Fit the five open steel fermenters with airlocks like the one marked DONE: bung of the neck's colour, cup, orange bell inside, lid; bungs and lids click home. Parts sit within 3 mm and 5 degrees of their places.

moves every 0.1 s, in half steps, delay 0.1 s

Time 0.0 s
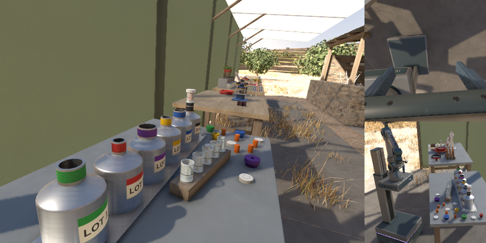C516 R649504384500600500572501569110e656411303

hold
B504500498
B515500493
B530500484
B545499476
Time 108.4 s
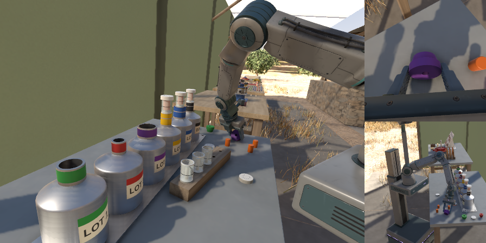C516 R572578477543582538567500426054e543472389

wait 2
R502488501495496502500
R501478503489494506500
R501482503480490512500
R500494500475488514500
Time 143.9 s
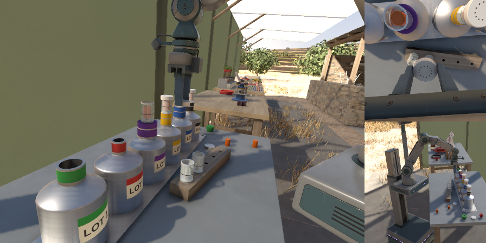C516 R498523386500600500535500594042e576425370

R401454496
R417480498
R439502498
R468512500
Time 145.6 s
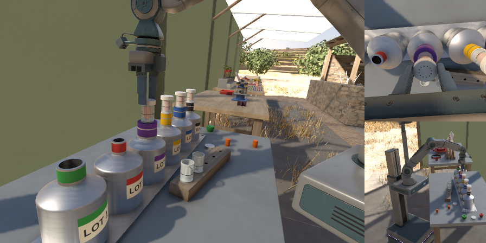C516 R477526385500600500535500594042e559439372

R500522500
R500528500
R500532500
R500532500
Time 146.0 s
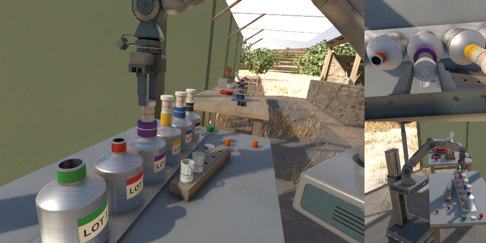C516 R477526385499600500535500594042e559439372

hold
hold
R502518501
R503504499499500497516
R503502499
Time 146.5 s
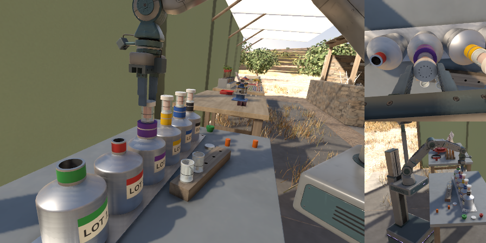C516 R477526385499600500535500594042e559439372

hold
hold
R501494503
R504472506
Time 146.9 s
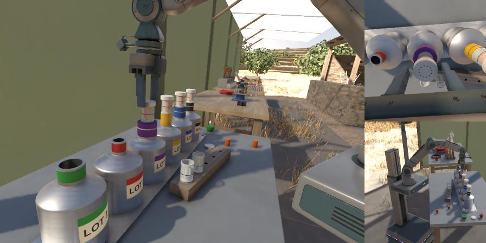C516 R477527385500600500535500594058e559439372

R511448515
R532440540
R552452570
R569466589
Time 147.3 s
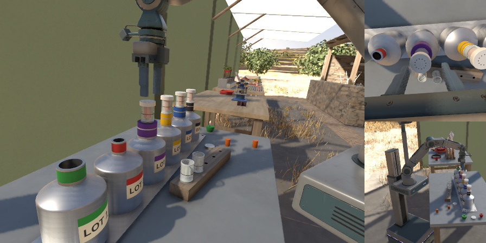C516 R480519388500600500534500594058e563435372

R572474592
R573482595
R573486595501500498500
R573490595
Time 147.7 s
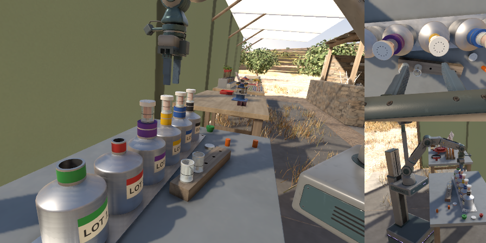C516 R493513406500600500535501594058e573430378

R571492594
R573496595
R574496597
R575496595
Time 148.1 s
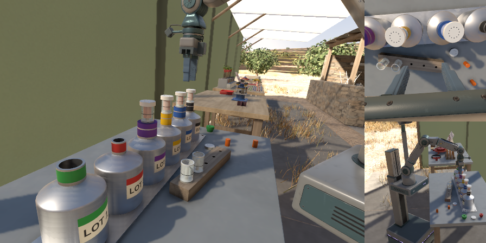C516 R508511426500600500535500594058e581428383

R573498595
R573502595
R573504595
R573506595
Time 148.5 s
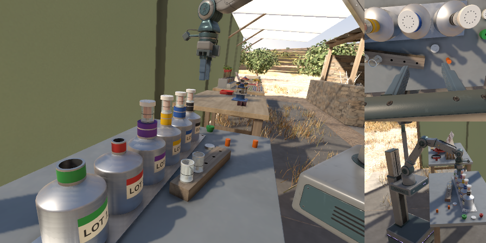C516 R523511445500600500535500594058e586428390

R573508595
R571510594
R568514591
R557520576
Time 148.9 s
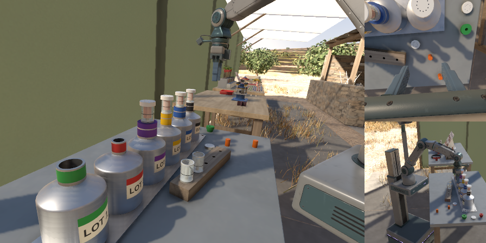C516 R537512464500600499535500594058e591431398

R543524555
R523516528
hold
hold
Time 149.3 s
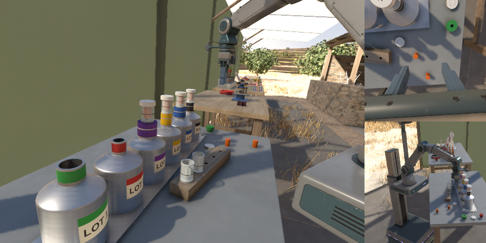C516 R546516476500600499535500594058e593435405

hold
hold
R500500500 B504500505
B515500518
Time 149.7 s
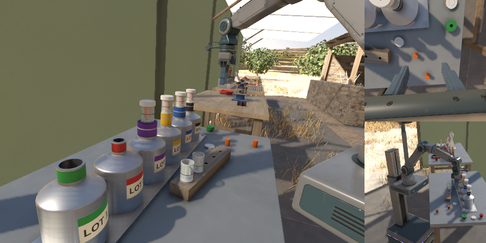C516 R546516476500600500535500594058e593435405

B531501537
R493504501 B546502554
B555503563
B558503564
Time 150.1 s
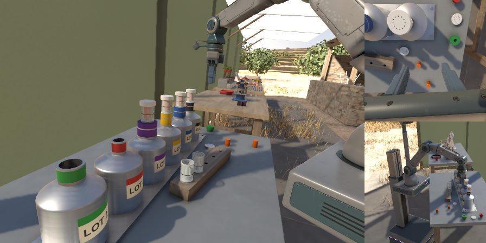C516 R528516476500600500526500596058e581435410

B553503560
B543502548
B527501531
hold
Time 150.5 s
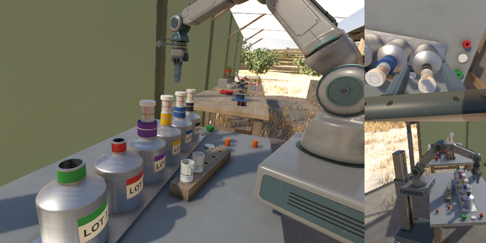C516 R491517473500600500509500600058e555435417

R507496500
hold
hold
hold
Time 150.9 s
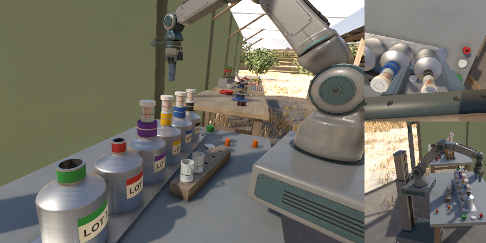C516 R488516473500600500508500600058e552435418

hold
R508494516500502500494 B500500500
R513494535500506500500
R522518557500510500500
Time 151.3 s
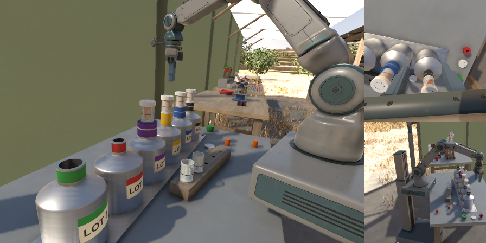C516 R488516474500600500508500600053e553435418

R527548568500510500500
R529570572500510500500
R530574573500512500500
R528576569502512501500
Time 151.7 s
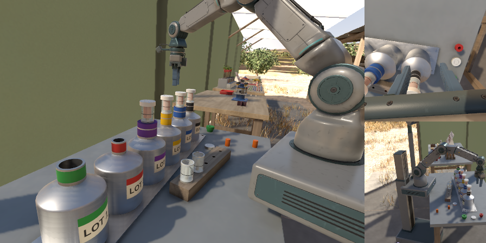C516 R493524486500600499515500599052e552442425

R527580568502512501500
R525582566500512500500
R526582565500512500500
R526584562500512500500
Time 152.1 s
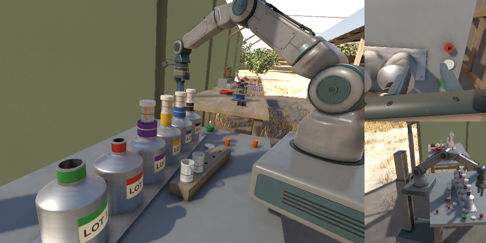C516 R499539500500600500523500597052e551452435

R524584561502512501500
R522586557502512501500
R520582553502510501500
R517572540500508500500
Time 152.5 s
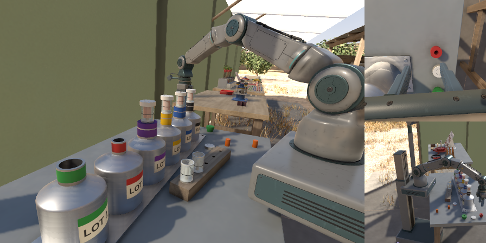C516 R504557513500600500531500595052e550467445

R511556528501506498500
R505532514
hold
R500500500
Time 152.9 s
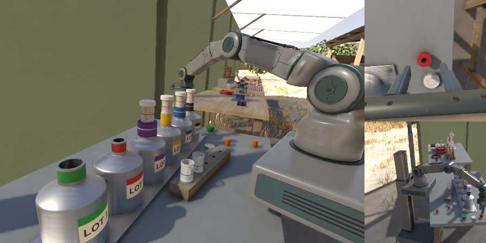C516 R506568519501600500536500593052e550478449

hold
hold
R497522498
R494546498
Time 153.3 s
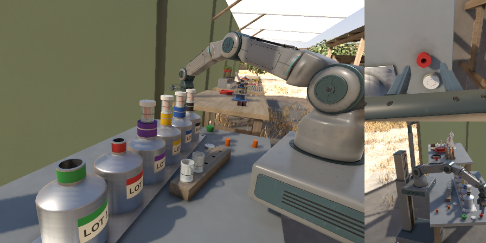C516 R506569519500600500535500593052e550478449

R496558499
R497546500
R501526498
hold
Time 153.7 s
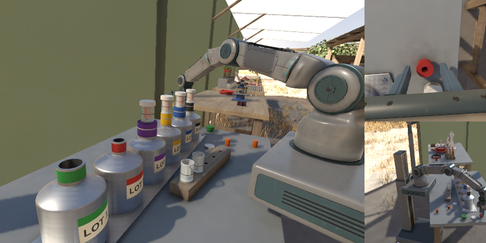C516 R505578519501600500535500593052e548484450

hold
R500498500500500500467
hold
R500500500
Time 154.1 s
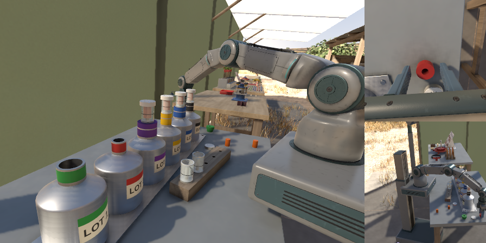C516 R506579518500600500535500593047e548485451

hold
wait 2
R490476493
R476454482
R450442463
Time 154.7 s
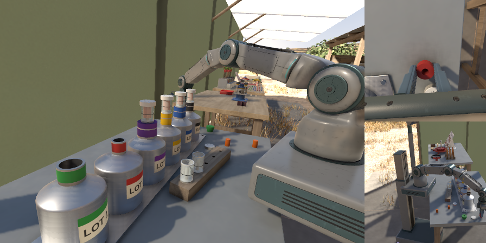C516 R505578518501600500536500593030e548484450

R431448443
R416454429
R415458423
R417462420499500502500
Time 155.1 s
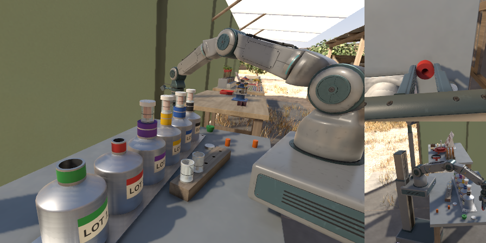C516 R493567508501600500535500593030e542476444

R419464419
R422464414
R426466412
R431466408
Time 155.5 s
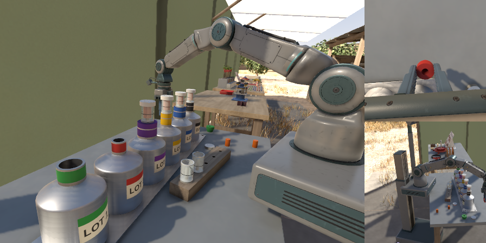C516 R476560492500600500535500593030e535469434

R434466405
R439468401
R443468399
R450468397
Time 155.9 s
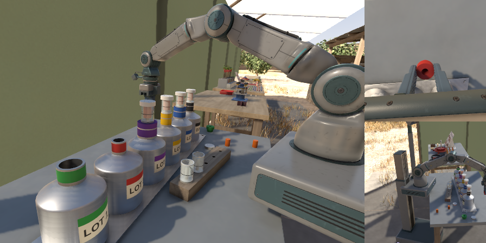C516 R463553473500600500536500593030e529463424

R455468393
R462470391
R467472388
R473472387
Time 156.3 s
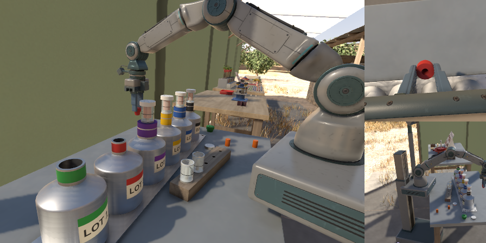C516 R454547451500600500535500593030e526456412

R479470384
R487472385
R495472384
R501474383
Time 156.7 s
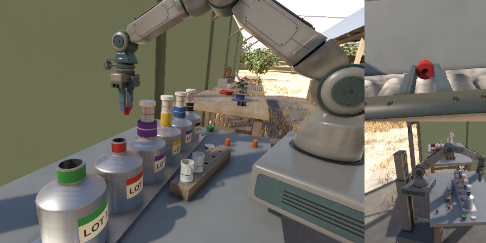C516 R449541428500600500536500593030e525449400

R506474382
R512476384
R517478385
R524480385
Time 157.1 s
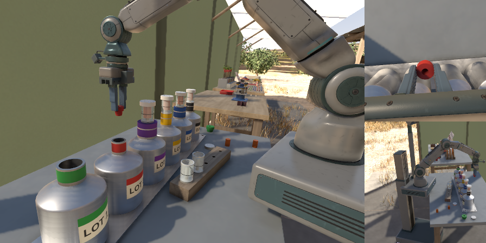C516 R450536404500600500536500593030e528441388

R529480384
R534482385
R535484386
R540486387
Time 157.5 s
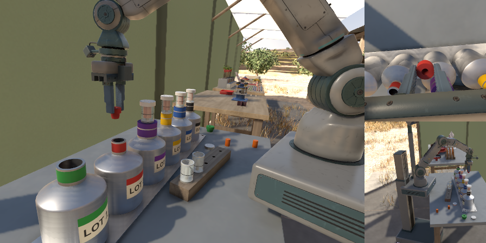C516 R456532381500600500536500593030e534434378

R542488394
R539496412
R531504433
R518506463
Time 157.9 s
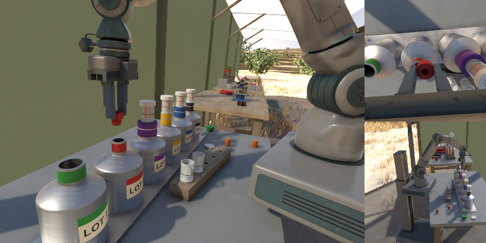C516 R464530360500600500535500594030e540429369

hold
hold
hold
hold
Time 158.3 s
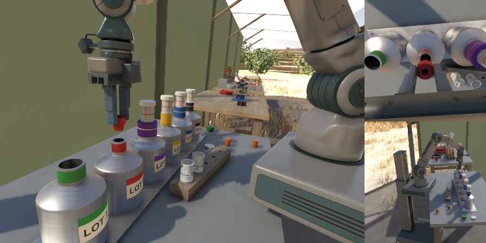C516 R466531356500600500536500593030e541428367

R499514502
R498528503
R499538502
R499536502
